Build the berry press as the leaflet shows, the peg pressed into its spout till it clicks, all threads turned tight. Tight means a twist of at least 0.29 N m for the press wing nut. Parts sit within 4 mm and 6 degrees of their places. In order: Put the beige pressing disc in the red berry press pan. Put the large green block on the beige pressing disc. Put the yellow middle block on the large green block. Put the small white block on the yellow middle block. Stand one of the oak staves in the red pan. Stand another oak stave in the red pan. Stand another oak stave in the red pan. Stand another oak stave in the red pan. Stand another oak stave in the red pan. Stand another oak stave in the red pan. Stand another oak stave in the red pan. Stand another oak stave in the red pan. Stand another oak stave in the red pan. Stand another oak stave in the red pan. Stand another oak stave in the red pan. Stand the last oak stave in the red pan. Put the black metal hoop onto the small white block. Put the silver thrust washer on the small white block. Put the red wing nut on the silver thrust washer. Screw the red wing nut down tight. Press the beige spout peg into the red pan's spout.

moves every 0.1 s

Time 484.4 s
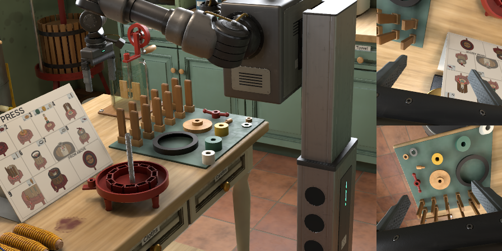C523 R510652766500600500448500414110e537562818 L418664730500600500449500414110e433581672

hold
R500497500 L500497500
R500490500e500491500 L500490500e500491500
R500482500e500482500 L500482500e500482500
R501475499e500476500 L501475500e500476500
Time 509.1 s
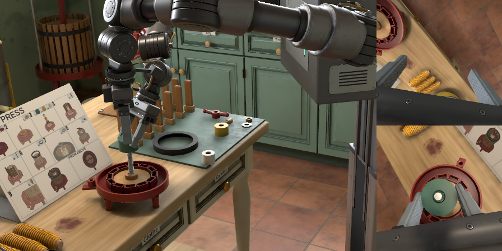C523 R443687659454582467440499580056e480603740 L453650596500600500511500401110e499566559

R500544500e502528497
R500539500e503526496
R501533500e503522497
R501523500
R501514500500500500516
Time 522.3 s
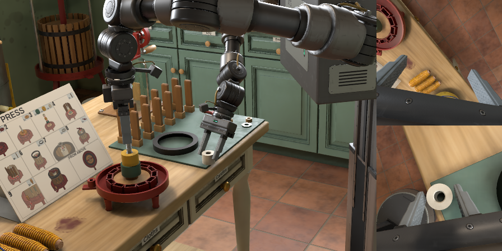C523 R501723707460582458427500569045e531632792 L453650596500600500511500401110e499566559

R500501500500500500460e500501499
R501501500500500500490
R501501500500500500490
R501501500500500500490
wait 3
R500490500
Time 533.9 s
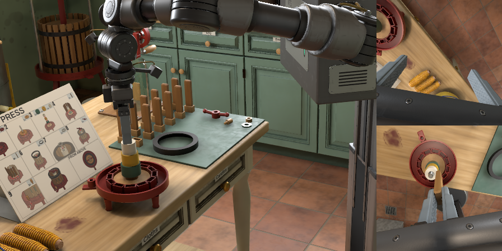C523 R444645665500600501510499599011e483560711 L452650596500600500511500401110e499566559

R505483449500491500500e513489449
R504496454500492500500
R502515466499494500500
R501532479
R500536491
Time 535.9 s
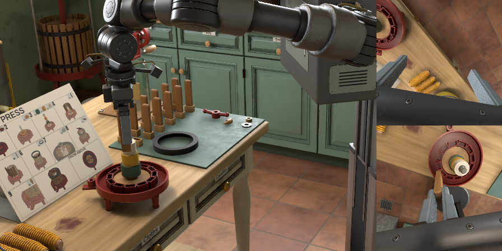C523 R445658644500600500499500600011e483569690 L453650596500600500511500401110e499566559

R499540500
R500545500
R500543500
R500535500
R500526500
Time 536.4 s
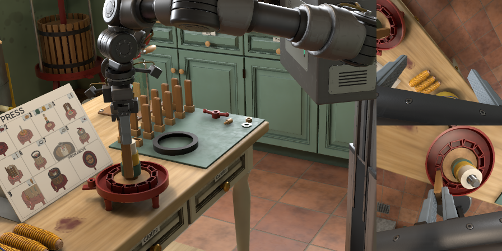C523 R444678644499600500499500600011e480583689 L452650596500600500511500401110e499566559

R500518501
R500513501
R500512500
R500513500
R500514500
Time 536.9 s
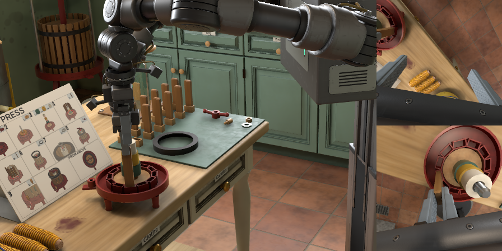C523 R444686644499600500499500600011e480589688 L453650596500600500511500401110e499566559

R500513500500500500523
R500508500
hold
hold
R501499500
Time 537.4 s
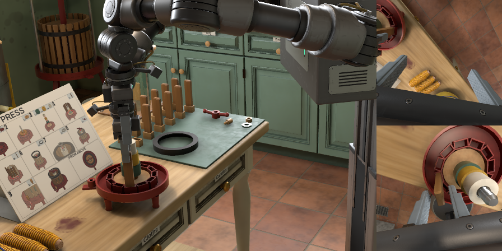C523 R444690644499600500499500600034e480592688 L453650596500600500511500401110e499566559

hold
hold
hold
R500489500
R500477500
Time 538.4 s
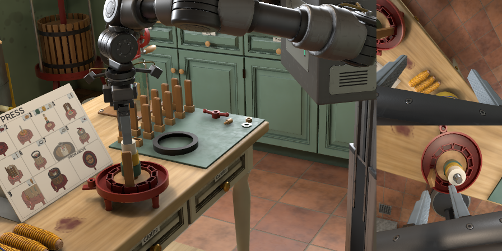C523 R443667652498600500502500600034e480576696 L453650596500600500512500401110e499567559

R490496551500508499500
R489508556500509499500
R488512556500509500500
R489514555500508500500e498504542
R490514555501508500500
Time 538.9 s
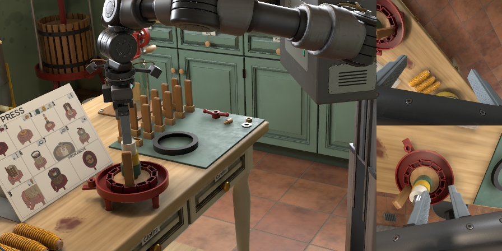C523 R439672680499600500517500599034e478577719 L452650596500600500511500401110e499566559

R490513555500508500500
R490514555500508500500
R489514555500508500500
R489514555500508500500e504516535
R489514555500508500500e505516533
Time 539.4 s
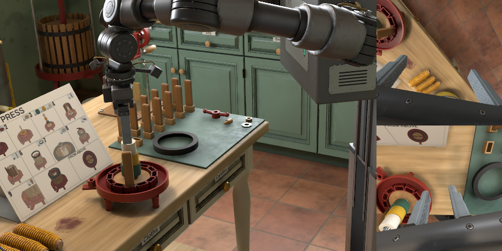C523 R435679708500600500531500595034e481582738 L452650596500600500511500401110e499566559

R489514555500508500500e506515530
R489513555500508500500
R489513555500508500500e507516526
R489513555500508500500e506516521
R490514555501508500500e505518517
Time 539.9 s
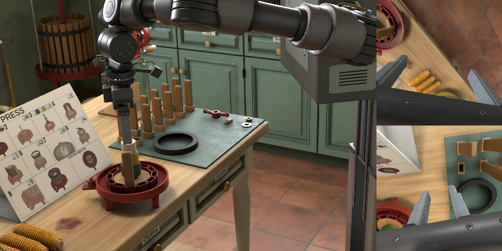C523 R431686737500600500544500590034e484590752 L453650596500600500511500401110e499566559

R490513553501507500500e503515511
R491512548500507501500e503518508
R492509537500505501500e502515504 Le500500500
R495507527501504500500
R498504514501502500500
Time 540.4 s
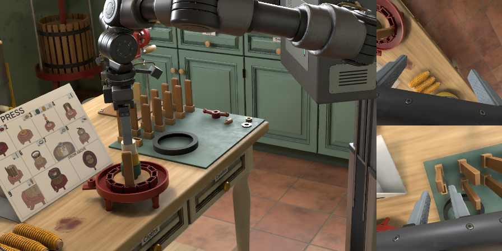C523 R428691756500600500552500585034e486598755 L453650596500600500511500401110e499567559

hold
hold
hold
hold
hold
R500511500
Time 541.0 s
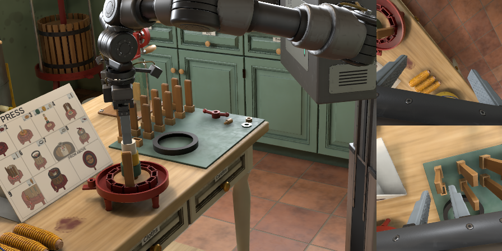C523 R428691757500600500553500585034e486598755 L453650596500600500511500401110e499566559

R500520500
R500523499
R499519499500500500466
R500512500
hold
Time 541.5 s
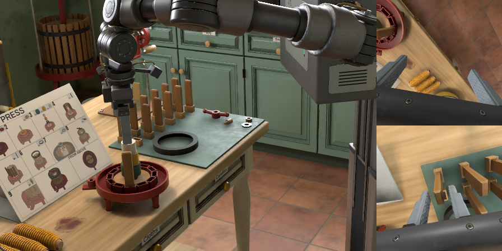C523 R428700757500600500553499585034e485604752 L452650596500600500511500401110e499567559

R500500500
hold
hold
hold
hold
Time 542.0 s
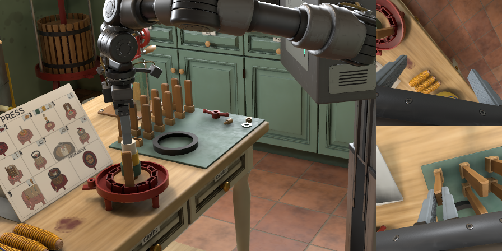C523 R428700757500600501553500585011e485605752 L453650596500600500511500401110e499567559

hold
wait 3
R501500499
hold
hold
hold
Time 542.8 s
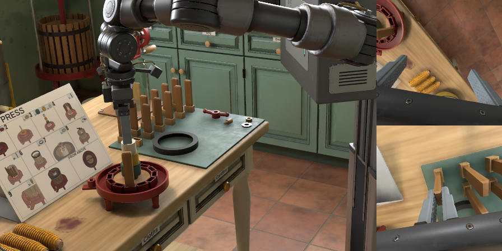C523 R428700756500600501553500585011e485604752 L453650596500600500511500401110e499567559

R500489500
R501476500
R501460498
R504451495500499500500
R511449484500495500500
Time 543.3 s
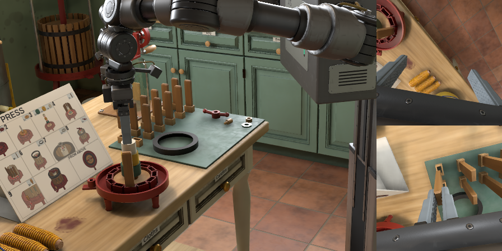C523 R429684755499600501552500585011e486594757 L452650596500600500511500401110e499567559

R519457472500491499500
R525469461500488499500
R528479454499485499500
R529485450499484499500
R528486448500484499500e499485493
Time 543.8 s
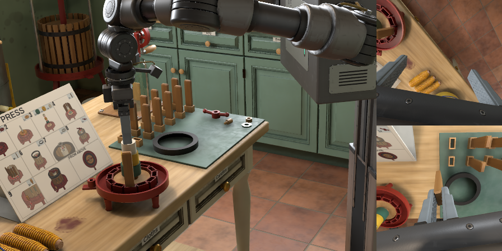C523 R440670733499600500530500595011e491583762 L453650596500600500512500401110e499567559

R526486446500484500500e495485485
R524486445500484500500e494479479
R522487444500484499500e492480473
R520486443500483499500e490483467
R518486443500483499500e490487465
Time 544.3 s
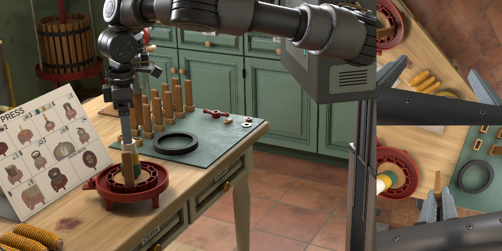C523 R450663705499600501502499600011e487574751 L453650596500600500512500401110e499567559

R515486443500484499500e491487462
R512486443499484499500
R510486442499484500500
R508486442500484500500
R507486442500485500500
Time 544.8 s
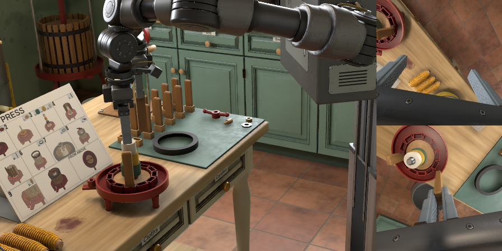C523 R454656676500600501474499597011e482568729 L453650596500600500511500401110e499567559

R504486442500485500500
R502487443500485500500
R500490445499485500500
R499494451499487500500
R499503467500491500500e506499466
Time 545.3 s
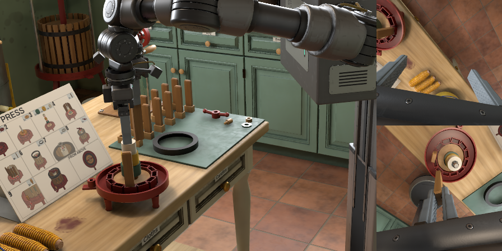C523 R453652649501600500452500587011e482565703 L453650596500600500511500401110e499567559

R499510482500495501500e502505480
R499509494e500505494
hold
hold
hold
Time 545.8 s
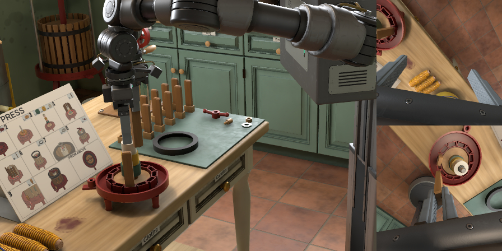C523 R453654646500600500449500586011e482567698 L452650596500600500511500401110e499567559

hold
R501509500
R501519500
R500532501
R499540501
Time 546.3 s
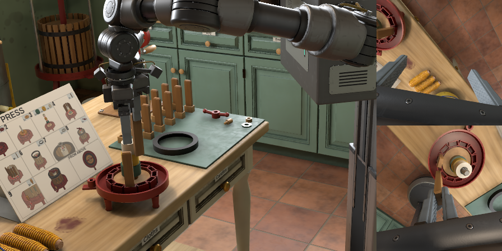C523 R453664646500600501449499586011e481571697 L453650596500600500512500401110e499567559

R500545501
R500543500
R501535500
R501526500
R500518500
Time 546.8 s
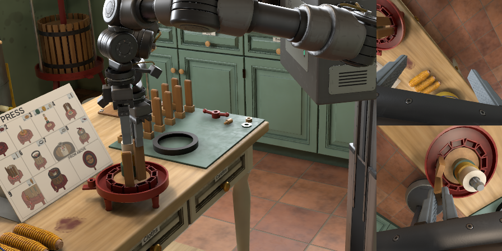C523 R453682646500600500449500586011e478585696 L452650596500600500511500401110e499567559

R500514500
R500513500
R500513500
R501514500
R501512500500500500523
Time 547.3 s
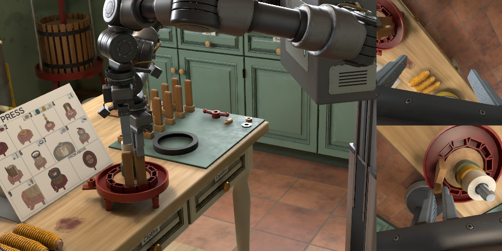C523 R453689646500600500449499586011e478590695 L452650596500600500511500401110e499567559

R500508500
R500502500
hold
hold
hold
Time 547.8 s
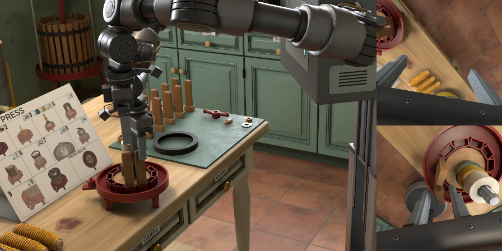C523 R453690646500600500449499586034e478591694 L453650596500600500511500401110e499567559

R500490500
R500478501
R500465505
R500460511500501500500
R499467524500506500500e499472525
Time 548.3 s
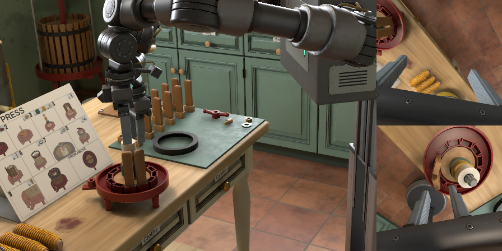C523 R453676649499600500450499587034e478583698 L453650596500600500511500401110e499567559

R498480537500511500500e497482535
R496495549500514499500
R495505554500515499500
R496510557500515499500
R497510556500515500500
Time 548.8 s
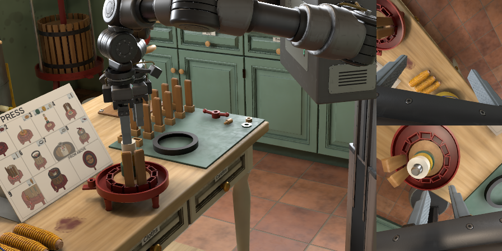C523 R452675674500600500473500596034e478580721 L452650596500600500511500401110e499567559

R497510556500515500500
R496510556500515500500
R496510556500515500500e509503545
R496510556501515500500e511503543
R496510556501515500500e512506541
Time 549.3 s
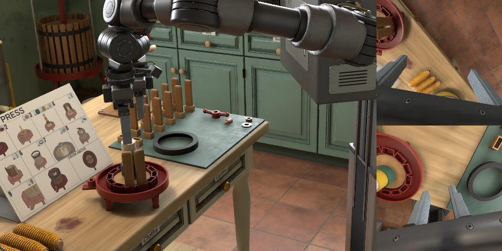C523 R451681703500600500500500600034e482583745 L453650596500600500511500401110e499567559

R496510556500515500500e514508541
R496509556500515500500
R496510557500515500500
R496510556500515500500
R496510556500515500500
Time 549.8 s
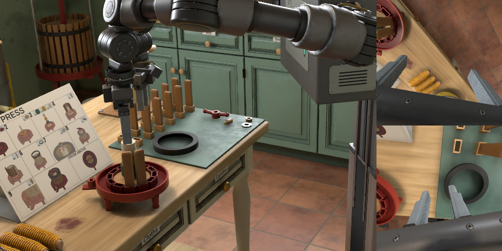C523 R451686732500600500526500597034e491587764 L453650596500600500511500401110e499567559

R496510556500515500500
R496510556500515500500e517505526
R497509554501514500500
R497508550501513500500
R498507538500510500500
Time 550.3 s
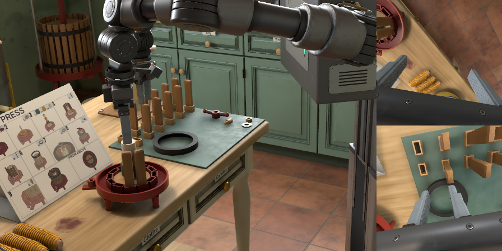C523 R450690758500600500549500587034e500590776 L453650596500600500511500401110e499567559

R498505526500507500500
R498501513
R500500505501502500500
hold
hold
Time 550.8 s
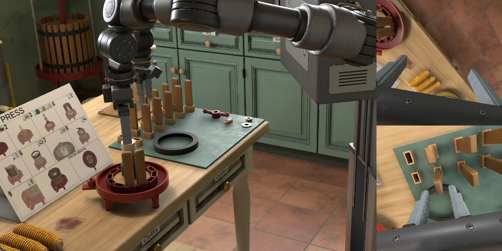C523 R450691764501600500553499585034e501592778 L453650596500600500511500401110e499567559

hold
R499510499
R499519499
R500522500500499501500
R500518500499499501466e500514501
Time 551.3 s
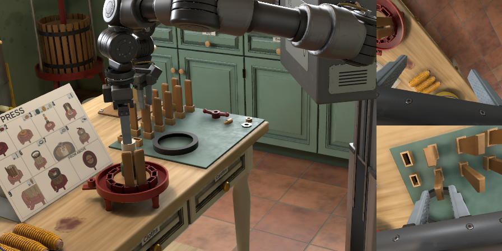C523 R450698763500600500552500585034e500595777 L452650596500600500511500401110e499567559

R500511500e500511501
R500505500e500506500
Re500501500
hold
hold
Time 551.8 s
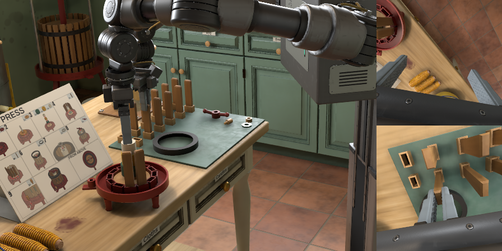C523 R450700763500600500552500585011e501598777 L453650596500600500511500401110e499567559

hold
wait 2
R501491500
R501480499
R501469494500498500500
R502466487500495500500
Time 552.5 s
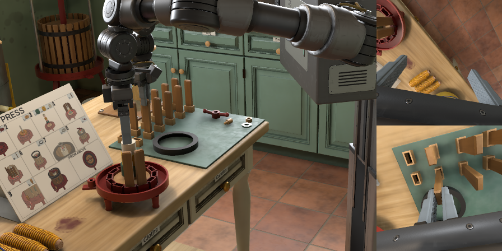C523 R450694763500600500552500586011e502594778 L452650596500600500511500401110e499567559

R503471473500490500500
R505479462501484499500
R505483454501481499500
R506485452500480500500
R507485452499480500500
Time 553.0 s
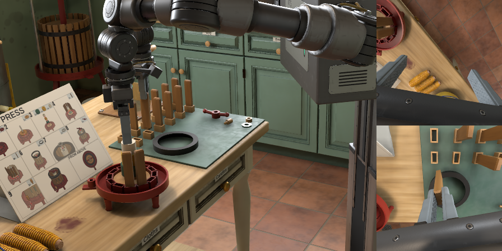C523 R451682744500600501527500596011e498588774 L452650596500600500512500401110e499567559

R507486453499480500500
R507485453500480499500e485487475
R506485453500481499500e485487473
R506485453500481500500e486485471
R506486453500480500500e487487471
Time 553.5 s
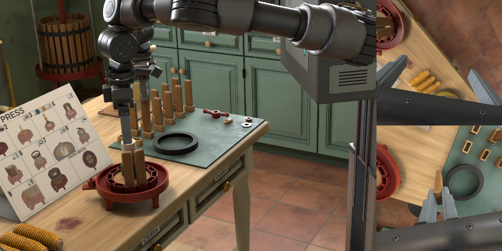C523 R453675720500600500493500600011e491581762 L453650596500600500511500401110e499567559

R506485453500480500500
R507486453500481500500
R507486453500481500500
R506486453500480500500
R506485452499480500500
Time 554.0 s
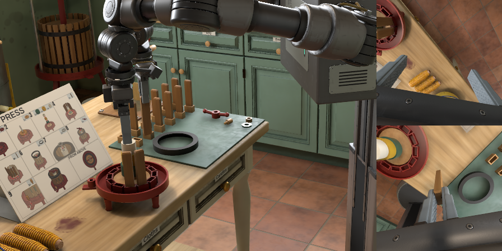C523 R455668696500600500459499591011e484576745 L453650596500600500511500401110e499567559

R506485453499480499500
R507485453500480499500
R507485453500481500500e497486458
R506486453500481501500e499486458
R506485454500481500500e501487458
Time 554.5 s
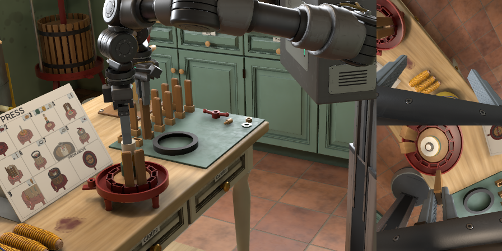C523 R457660672500600500430500572011e480570724 L452650596500600500511500401110e499567559

R506486455500481500500
R506487458499482500500
R505490467499486500500
R503493478500491500500
R502496489500496500500
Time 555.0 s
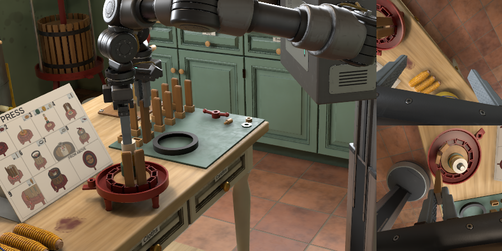C523 R459655653500600500414500550011e481566707 L453650596500600500511500401110e499567559

hold
hold
hold
hold
R500509500
